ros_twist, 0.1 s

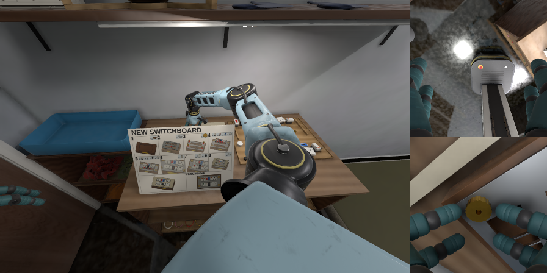R 519 -530 43, 8 0 -100, -9 100 -1, 31, tips 19 -23 109, 19 24 109, -19 23 109, -19 -23 109. L 523 142 271, 0 0 -100, 0 -100 0, 112, tips 19 66 131, 19 -66 131, -19 -66 131, -19 66 131. Base. Head -54 46. Camera 101 -67 625, 40 -57 -72, -81 -58 0

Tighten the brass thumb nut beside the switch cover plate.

right_twist: {linear: {x: -0.028, y: 0.029, z: -0.002}, angular: {x: 0.00, y: 0.01, z: 2.05}}
right_gripper: {position: 0.031}
right_thumb: {thumb_x: 0.000, thumb_y: 0.000, thumb_z: 0.000}
right_index: {index_x: 0.000, index_y: 0.000, index_z: 0.000}
right_middle: {middle_x: 0.000, middle_y: 0.000, middle_z: 0.000}
right_ring: {ring_x: 0.000, ring_y: 0.000, ring_z: 0.000}
left_twist: {linear: {x: 0.000, y: 0.000, z: 0.000}, angular: {x: 0.00, y: 0.00, z: 0.00}}
left_gripper: {position: 0.112}
left_thumb: {thumb_x: 0.000, thumb_y: 0.000, thumb_z: 0.000}
left_index: {index_x: 0.000, index_y: 0.000, index_z: 0.000}
left_middle: {middle_x: 0.000, middle_y: 0.000, middle_z: 0.000}
left_ring: {ring_x: 0.000, ring_y: 0.000, ring_z: 0.000}
cmd_vel: {linear: {x: 0.000, y: 0.000}, angular: {z: 0.00}}
head: {pan: 0.00, tilt: 0.00}
